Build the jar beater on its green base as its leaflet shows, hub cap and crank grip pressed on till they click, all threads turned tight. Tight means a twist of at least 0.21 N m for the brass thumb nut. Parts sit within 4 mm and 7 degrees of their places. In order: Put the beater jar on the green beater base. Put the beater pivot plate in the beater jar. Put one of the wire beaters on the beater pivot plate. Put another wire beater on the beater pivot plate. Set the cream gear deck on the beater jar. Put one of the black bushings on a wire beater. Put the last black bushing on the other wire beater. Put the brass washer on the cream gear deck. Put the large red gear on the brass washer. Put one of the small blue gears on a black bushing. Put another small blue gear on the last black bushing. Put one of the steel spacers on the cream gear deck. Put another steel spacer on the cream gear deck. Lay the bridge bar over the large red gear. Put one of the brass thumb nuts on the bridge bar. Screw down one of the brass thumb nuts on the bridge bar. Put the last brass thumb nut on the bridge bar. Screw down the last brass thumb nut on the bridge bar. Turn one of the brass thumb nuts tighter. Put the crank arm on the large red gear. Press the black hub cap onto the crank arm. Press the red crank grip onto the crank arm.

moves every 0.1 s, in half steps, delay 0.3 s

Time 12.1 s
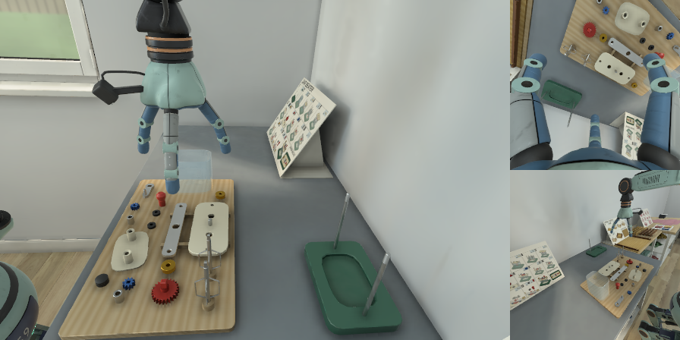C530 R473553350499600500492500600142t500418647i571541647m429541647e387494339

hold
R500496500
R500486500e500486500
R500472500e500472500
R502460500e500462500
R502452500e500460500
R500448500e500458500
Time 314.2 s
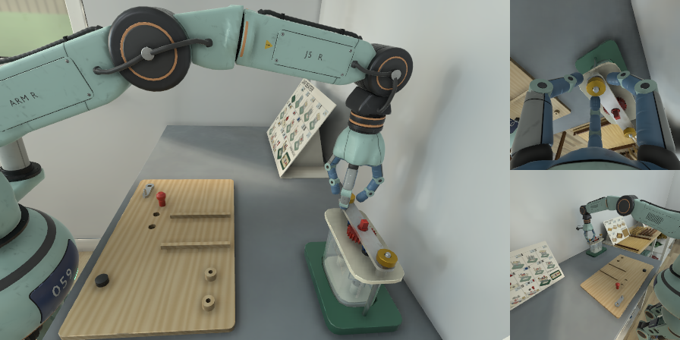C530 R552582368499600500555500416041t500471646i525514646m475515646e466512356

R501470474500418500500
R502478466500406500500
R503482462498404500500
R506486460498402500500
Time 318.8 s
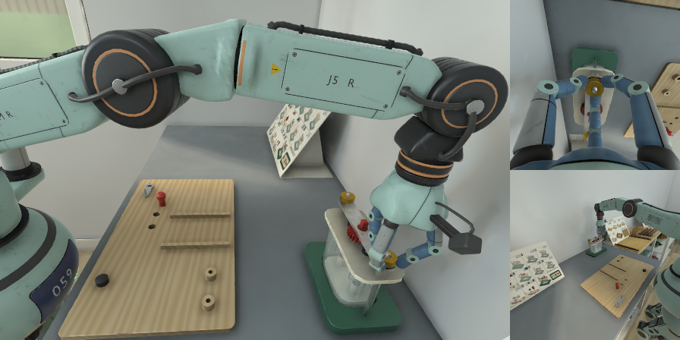C530 R555582326500600500406500534023t500480645i516509645m483510646e469518336

R500496500500532500500
R500496500500560500500
R500496498500574500500
R500496498500574500500
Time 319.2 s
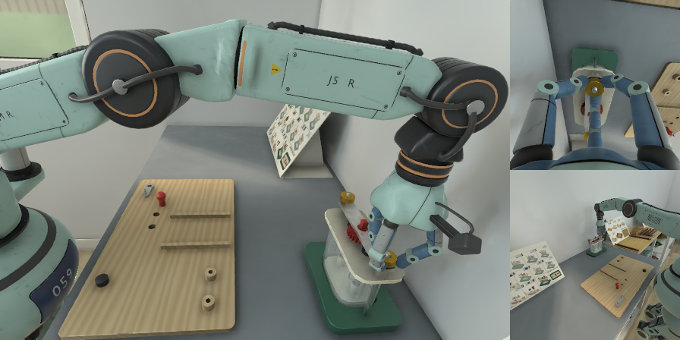C530 R555582326500600500407500536022t500481645i516509645m483510645e469518336

R500496498500574500500i470484477m529479476
R498496498500576500500
R498496498500578500500
R498496498500576500500
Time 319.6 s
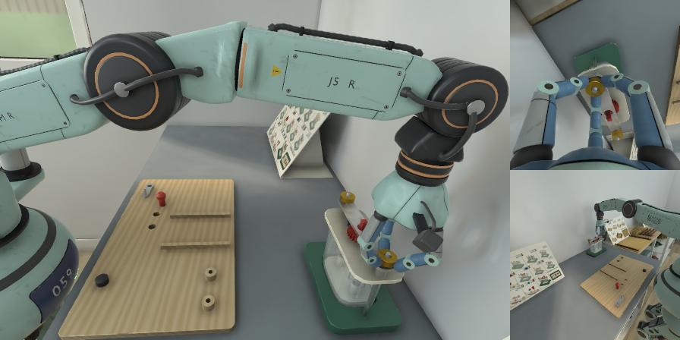C530 R556582327500600500436500577022t500481645i517509645m484511645e469519336

R498496498500574498500
R500496498500576498500
R500496498502576500500
R498496498502576500500
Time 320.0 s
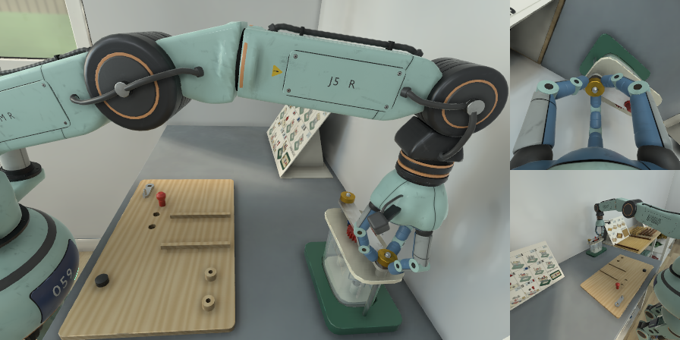C530 R555582327500600500489500599022t500481645i517509645m484511645e469519336

R498496498500576500500t500524486i469485477m528478476
R498496498500576500500
R498494498500576500500
R498494498500578500500
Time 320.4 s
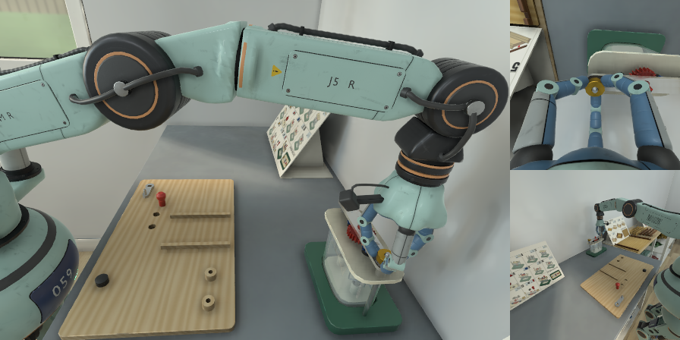C530 R556582327500600500545500590022t500481645i517509645m484511645e469518336

R498496498500578500500
R498496498502574500500
R498494498502576500500
R498494498500574500500
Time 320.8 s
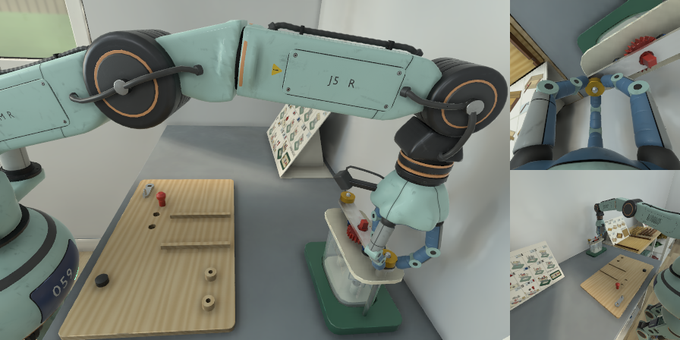C530 R556582327500600500587500550022t500481645i517509645m484511645e469518336

R498494498500556500500i468486476m527477476
R498494500500536500500
R500500500500488500500i465489476m524474477
R500500502
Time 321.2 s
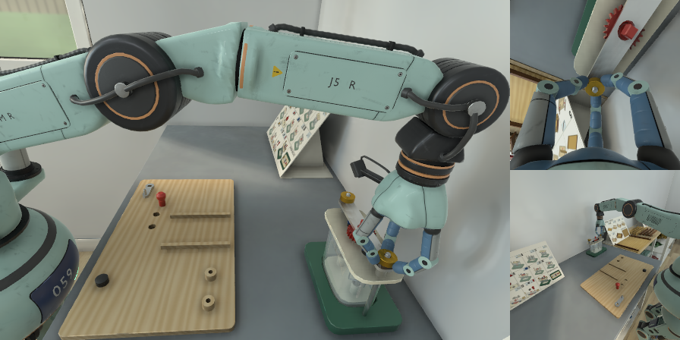C530 R556582326500600500600500496022t500481645i518508645m485511645e469519336

hold
hold
R498498500i465489476m524474477
R498498500500506500500
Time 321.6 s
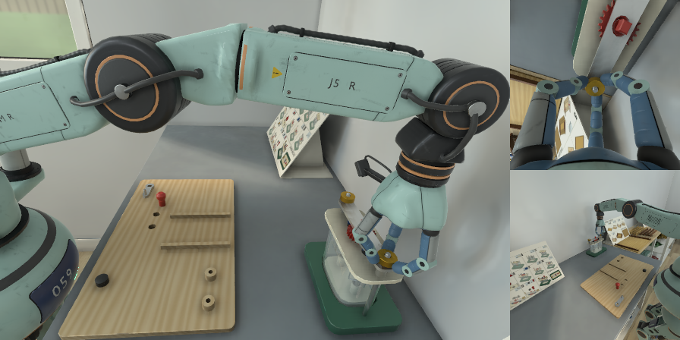C530 R556582326500600500600500493022t500481645i519507645m486512645e469519335

R498498500500514500500
R498498500500520500500i464490476m523473477
R500500500500498500500
hold
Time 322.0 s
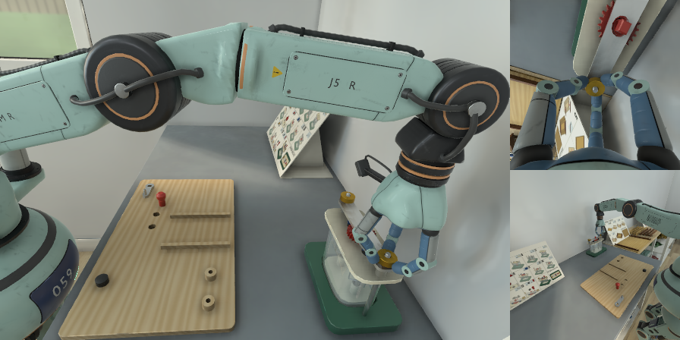C530 R556582326500600500600500490022t500481645i519507645m486512645e469519335

Rt501524486i463491476m522471477
hold
hold
Rt501521489i468492480m524477480
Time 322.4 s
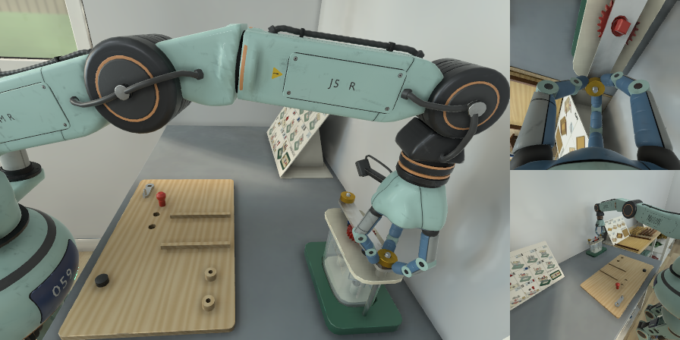C530 R556582326500600501600500491022t500480645i518508645m486511645e469519335

Rt500509496i486496494m510490494
R498498500t500499500i501500500m499500500
Rt500497500i502501500m497501500
Rt500496500i502502500m497500500
R500500500
Rt500499500
Rt500501500
Rt500499500i502502500m497502500
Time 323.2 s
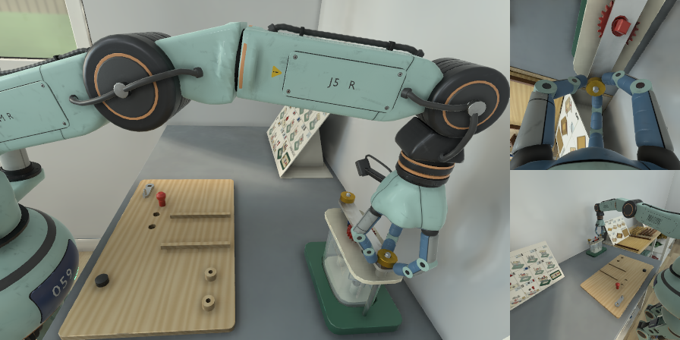C530 R555582326500600500600501490029t500478645i521509646m483514645e469519335

Rt500497501i503503501m495502501
Rt500495501i503504501m494501501
Rt500496501m495500501
Ri502503501
Ri502503501
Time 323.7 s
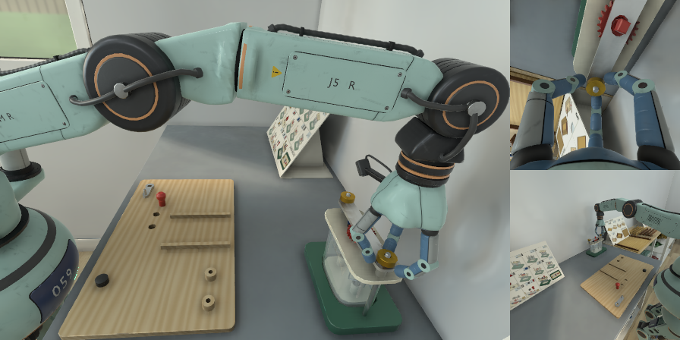C530 R555582326500600500599500490035t500475645i523511646m480515646e469519335

Rm499500500
Ri502503500
Rm499500500
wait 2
Ri500500501
R500502500i499499500
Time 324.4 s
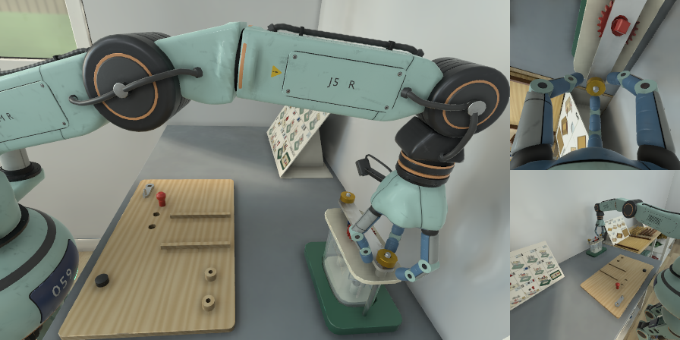C530 R555582326500600501599500490041t500472646i525515646m476514646e469519335

hold
Rt500499500
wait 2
R500480500
R500458500
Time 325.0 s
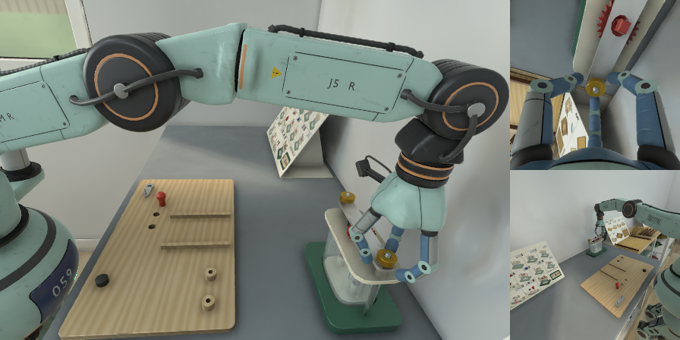C530 R555582326500600500599501490042t500471646i525515647m475514646e469519335

R500452500500500498500
R500462500
R498478502500500498500
hold
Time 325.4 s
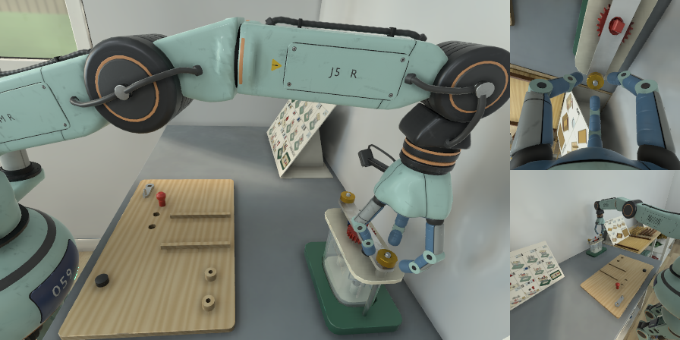C530 R556576326500600500599500490042t500471646i525515646m475514646e469519335

R500498500
hold
hold
hold
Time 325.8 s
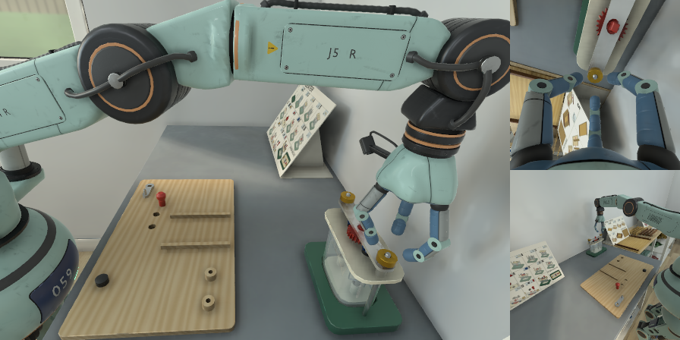C530 R555572326501600501599499490042t500471646i525515646m475514646e468517335

Rt500492503i507503503m493504503
Rt500475506i521512505m478513505
Rt500459503i536521503m464521503
Rt500459499i538522498m462522498
Rt500470495i528516495m472516495
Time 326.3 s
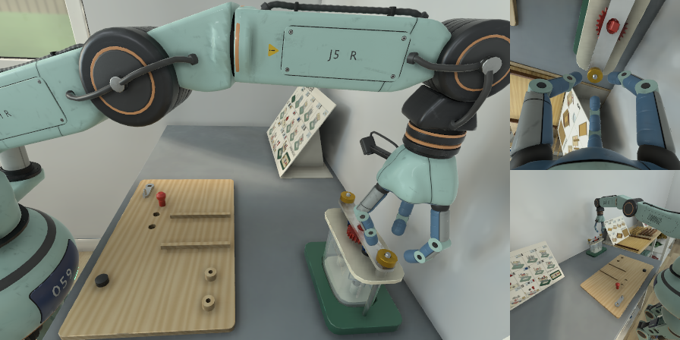C530 R555572326501600501599499490049t500467648i528516648m472516648e469517335

hold
hold
hold
hold
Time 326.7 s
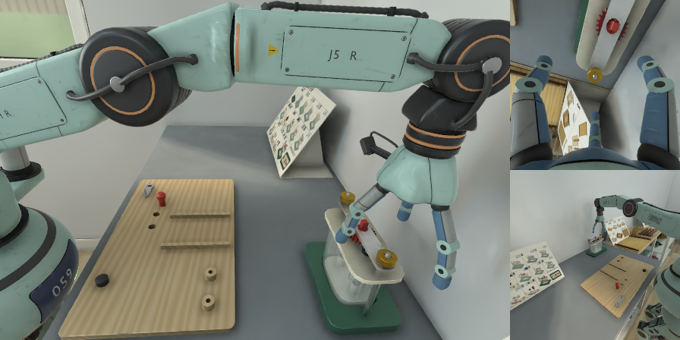C530 R555572326501600501599499490140t500422648i567539648m433539648e469517335

R483488515500498500500t500505500i496497500m505497500
R461480531500494500500t500513500i490494500m510494500
R438484547498490500500m510494500
R422504554500488500500t500509499i491495499m509495499
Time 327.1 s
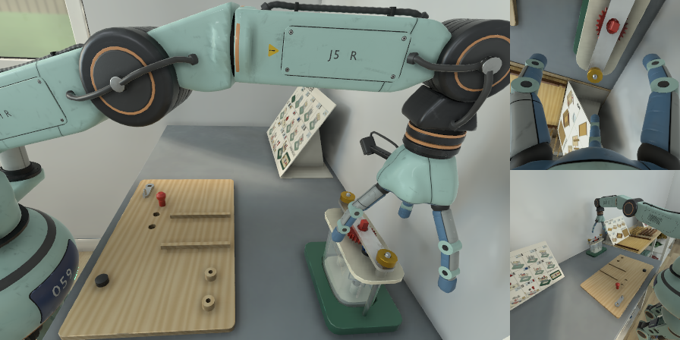C530 R555572327501600501599499490142t500418647i570541647m429541647e469517335

R417514559500488502500t500506499i491495499m509495499
R415520561500488502500t500505500i491495500m510495500
R417522563500488502500t500505500i490494500m511494500
R417522561500488502500t500506500i489494500m511494500
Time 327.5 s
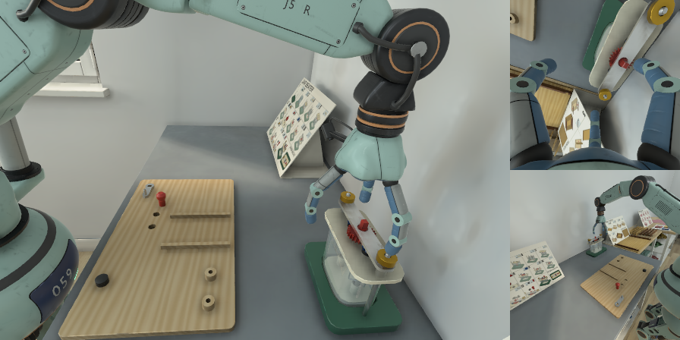C530 R541571338502600500600498498119t500432647i559534647m442534647e456493341

R417526561502488502500t500508500i490494500m510494500
R417524561502488502500t500508500i490494500m510494499
R419524562500488502500t500508500i489494496m510494495
R419524562500488502500t500508500i490494492m510494491
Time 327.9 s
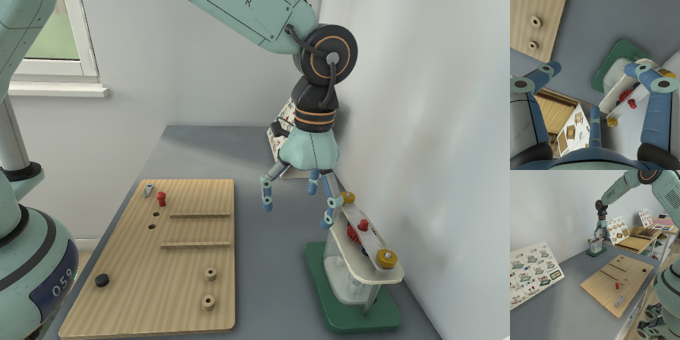C530 R523576352501600500600499507096t500439647i547527647m454527647e443479347

R417526563502488502500t500509500i489494488m512493487
R417524561502488500500t500510497i490494489m510494490
R417524561502488500500t500512493i491495493m505497494
R417524561500488502500t500512490i497498497m503498498
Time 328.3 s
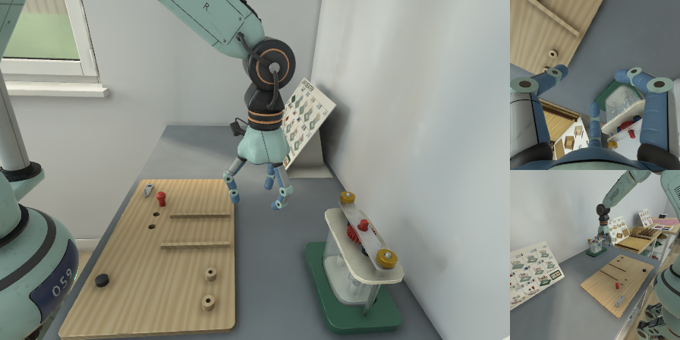C530 R505581366501600500599499516070t500449647i534519641m467519640e433471352

R419524562500488502500t500513489i497498499m503498500
R419524562502488502500t500511492
R417524561502488502500t500508498i493496497m506497497
R419524562502488502500t500495504i499500500m501500500
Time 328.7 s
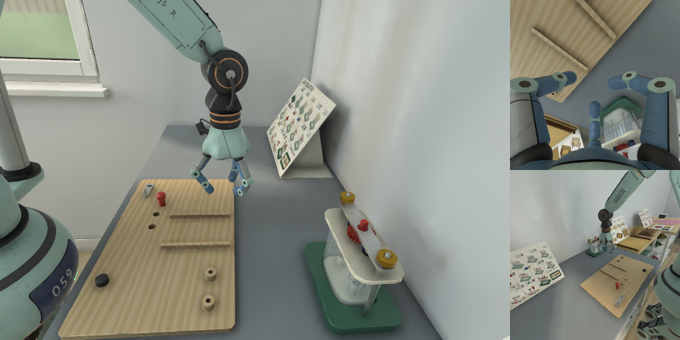C530 R486586379501600500597499525047t500464639i525514633m474515632e425466357

R419524562502488502500t500498500
R418524564502486500500t500500498
R419524562502486500500t500504496
R417524561500488502500
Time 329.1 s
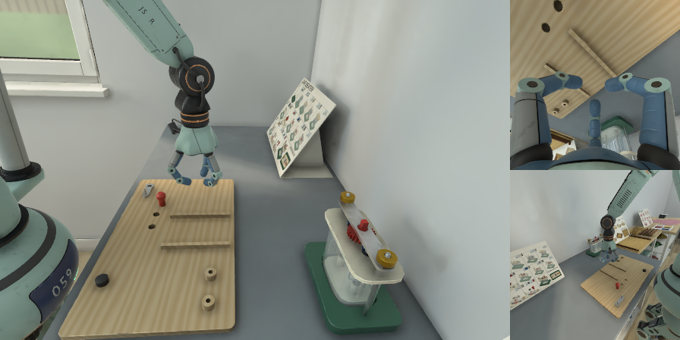C530 R468592393500600500594500534038t500469636i521512631m478513631e419464362

R417524561500488502500t500502499
R418526564502488502500
R417528563502488502500
R419528562502488500500
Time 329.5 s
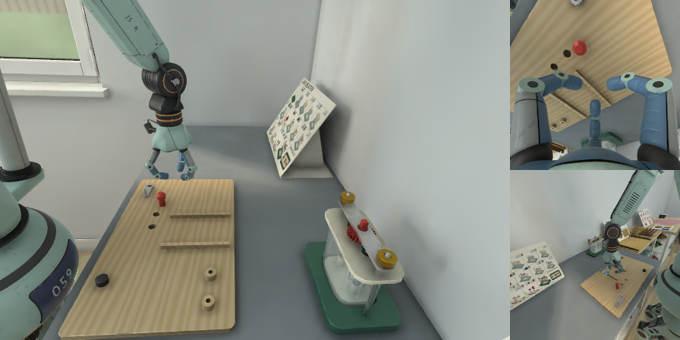C530 R450597407501600499590500543039t500472633i523514632m477514633e415464369

R426528557502488500500
R433530550502490502500
R454532536502494502500
R476532520502496502500
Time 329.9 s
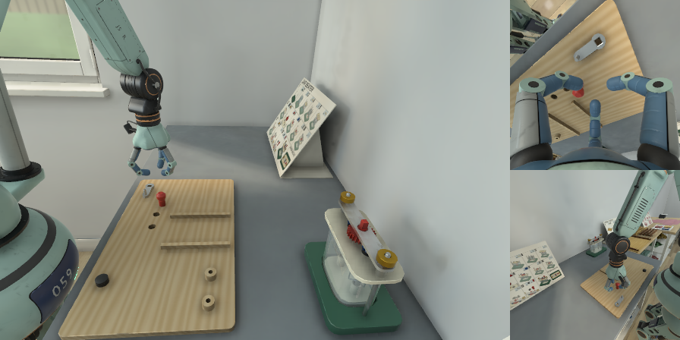C530 R433603421501600499586499552038t500473632i523514632m477514633e411466378

R490520508
hold
R500500500
hold
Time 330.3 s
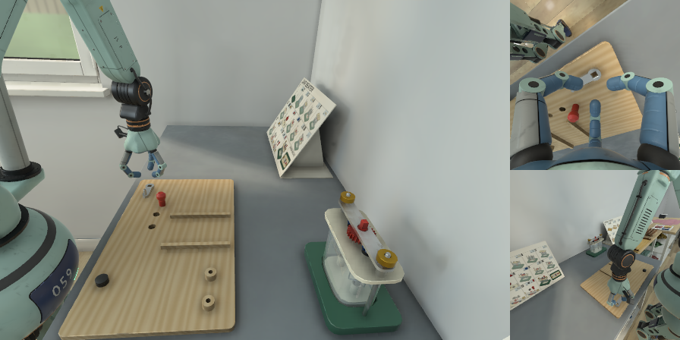C530 R424610427500600500583500556038t500473632i523514632m477514633e409470388

hold
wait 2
R500504500
R500508500
R500510500
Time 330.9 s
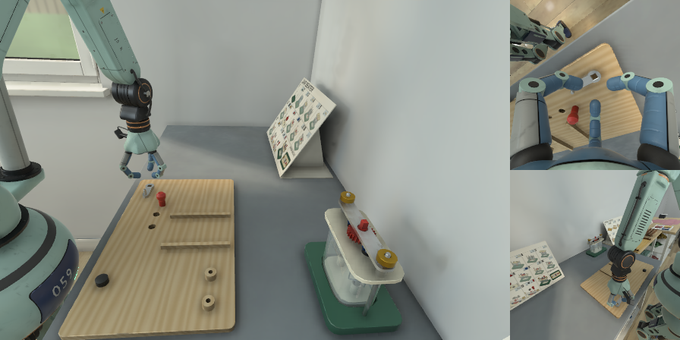C530 R424610428500600500583500556038t500473632i523514632m477514633e409470388

R500510500
R500510500
R500510500
R500510500
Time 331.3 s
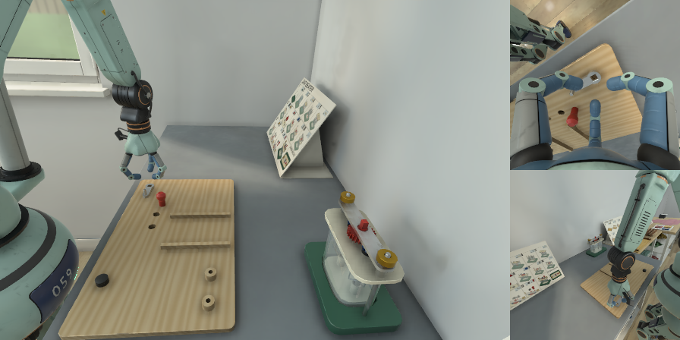C530 R424611428500600500583500556038t500473632i523514632m477514633e410471389

R500510500
R500510500
R500510500
R500510500
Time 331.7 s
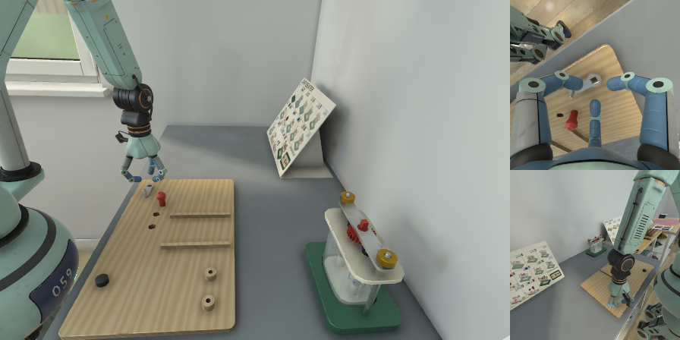C530 R424614428500600500583500556038t500473632i523514632m477514633e411473391

R500510500
R500510500
R500510500
R500510498
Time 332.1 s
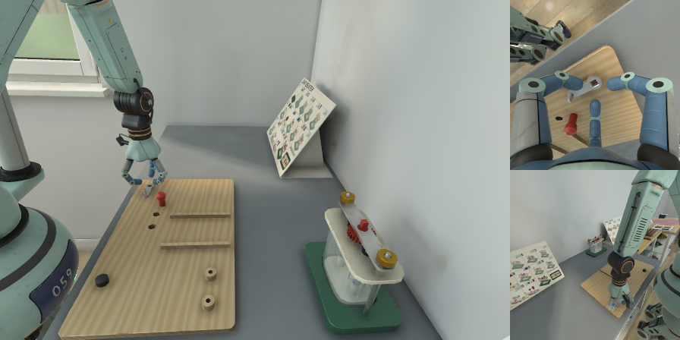C530 R424616428500600500583500556038t500473632i523514632m477514633e412474393

R500508498
R500508500
R500508500
R500508500
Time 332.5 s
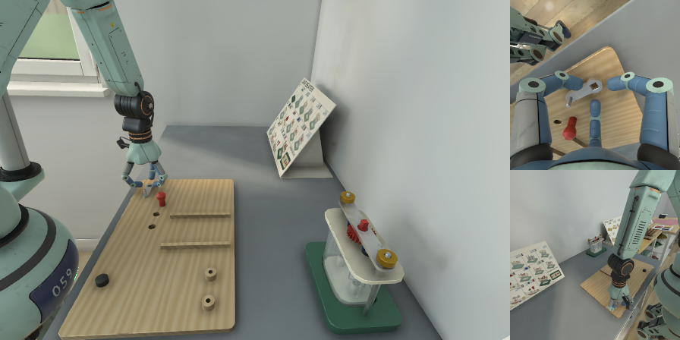C530 R424618427500600500583500556038t500473632i523514632m477514633e413475394

R500508500
R500508500
R500508500
R500506500
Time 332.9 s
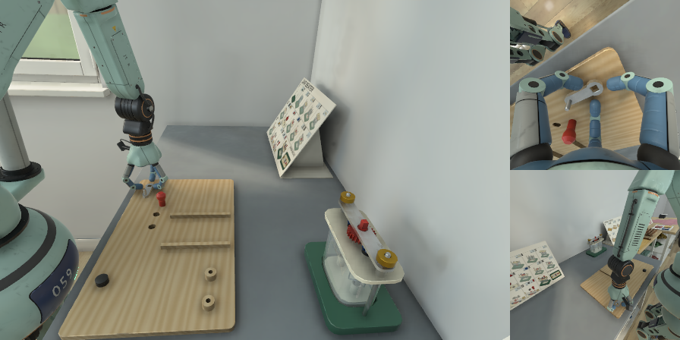C530 R424620427500600500583500556038t500473632i523514632m477514633e413477395

R500506500
R500506500
R500500500m499500501
Rt500500501
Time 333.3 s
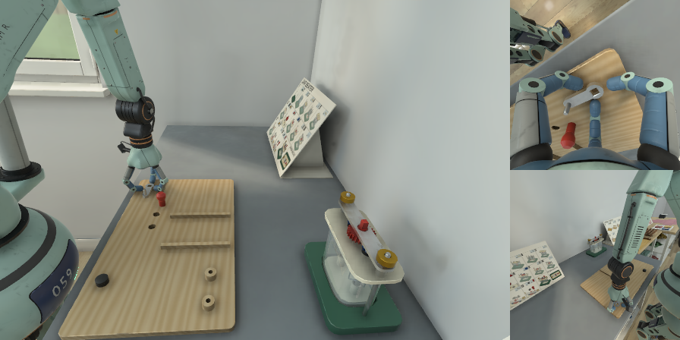C530 R424621427500600500583500556038t500473632i523514632m477513632e414478396

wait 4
Rt500505500i496497500m504497500
hold
hold
Rt500503500i496498500m504498500
R500502502t500503500i496498500m504498500
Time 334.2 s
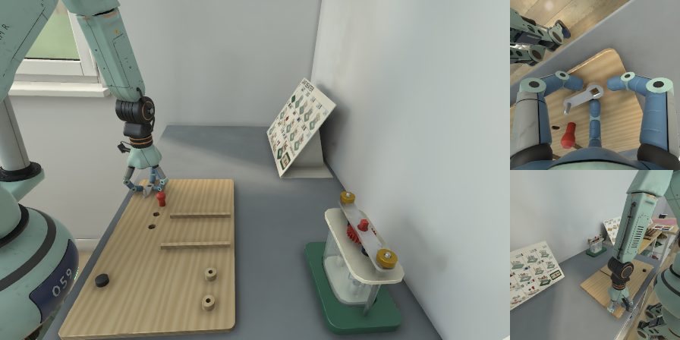C530 R424621427500600500583500556037t500474633i523514632m477513632e414478396

Ri496498500m504498500
Rt500503500i496498500m504498500
Rt500500499i499499499m501499499
Rt500504497i493496495m507496495
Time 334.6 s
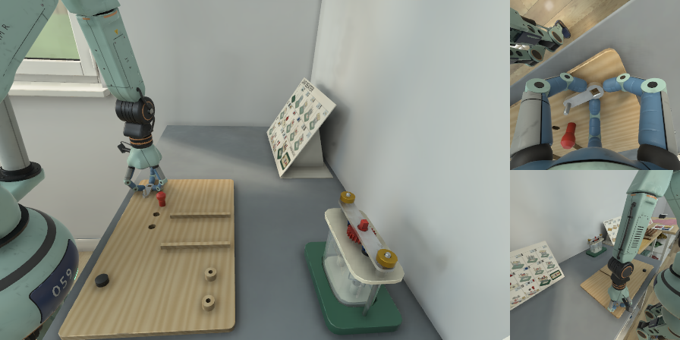C530 R424621427500600500583500556026t500479632i518510632m482510632e414478396

Rt500508494i487493490m513493490
Rt500511493i485492489m515492489
Rm514492491
Rt500510495i486492491
hold
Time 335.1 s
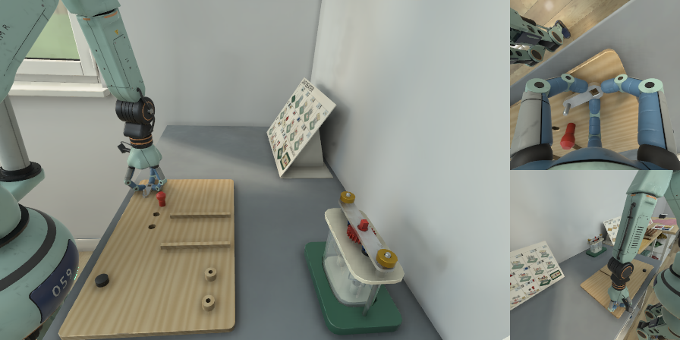C530 R424622427500600500583500556021t500480631i516509631m484509631e414478397

hold
R505468497
R509436494
R526422483
R544420472
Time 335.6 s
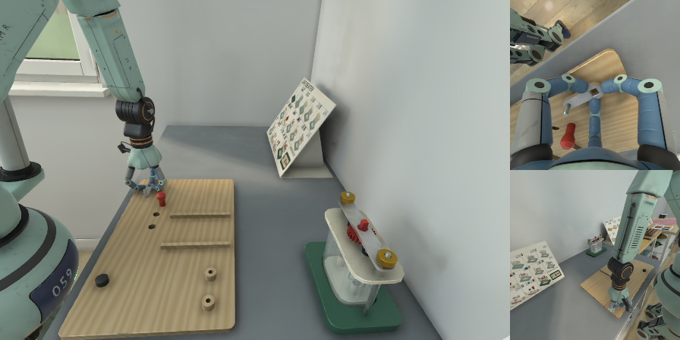C530 R424621427500600500583500556021t500481631i515509631m485509631e414478397

R562428463
R573444457498500500500
R580458452
R585468449
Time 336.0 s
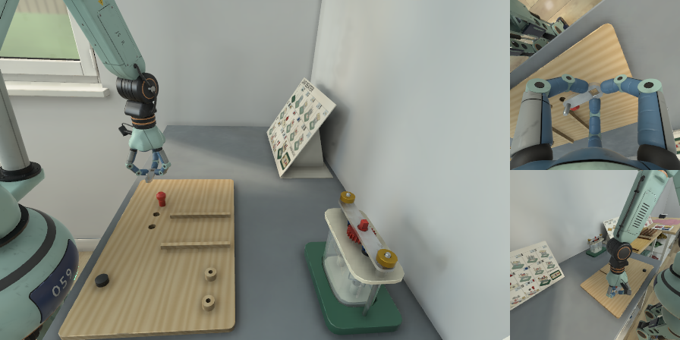C530 R431604423500600501583500556021t500481631i515509632m485509631e410468383

R587476448
R590480446
R590482446
R587482448
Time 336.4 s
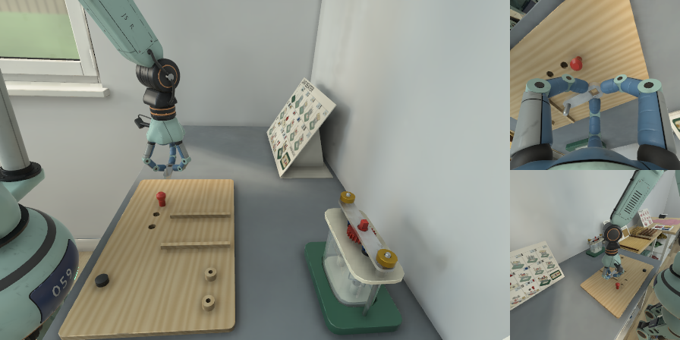C530 R449595412499600501583500556021t500481631i515509632m485509631e412464371

R590482446
R590482446
R587482448
R588482446498500498500
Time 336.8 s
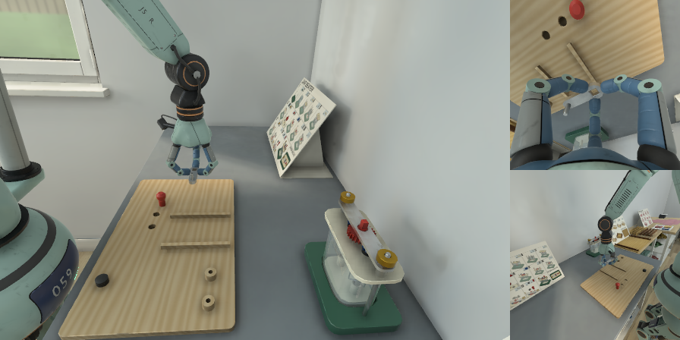C530 R468590400499600501583500556021t500481631i515509632m485509631e418465365

R590482446
R587482448
R587482448
R588482446
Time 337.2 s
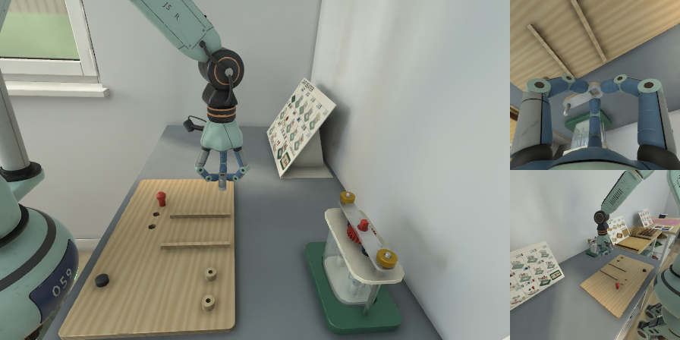C530 R487586388499600501583500556021t500481631i515509632m485509632e425467361

R587482448
R586482447t500510494i487492490m513491490
R587482448
R587482448
